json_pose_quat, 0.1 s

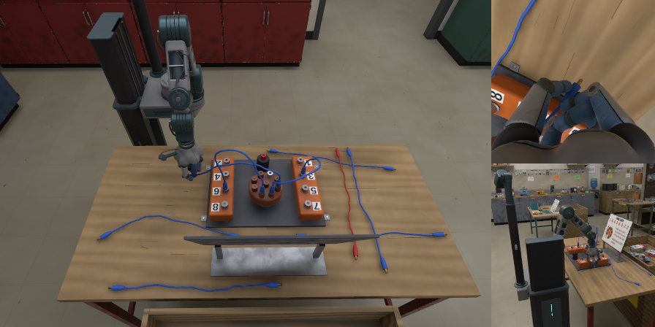R 169 -462 79, -1 -12 -99, 31 94 -11, 10, tips 0 -16 159, -15 0 130, 0 13 156, 23 0 97. Base. Camera 365 -1137 990, 2 62 -78, 100 -3 0
{"arm": {"position": [0.169, -0.462, 0.079], "rotation": [0.003, 0.159, 0.986, -0.059], "gripper": 0.010, "thumb": [0.000, -0.016, 0.159], "index": [-0.015, 0.000, 0.130], "middle": [0.000, 0.013, 0.156], "ring": [0.023, 0.000, 0.097]}, "base": [0.000, 0.000, 0.000]}

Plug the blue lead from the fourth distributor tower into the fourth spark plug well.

{"arm": {"position": [0.185, -0.473, 0.113], "rotation": [0.157, 0.159, 0.972, -0.076], "gripper": 0.000, "thumb": [0.000, -0.001, 0.152], "index": [-0.017, 0.000, 0.127], "middle": [0.000, -0.006, 0.144], "ring": [0.023, 0.000, 0.099]}}
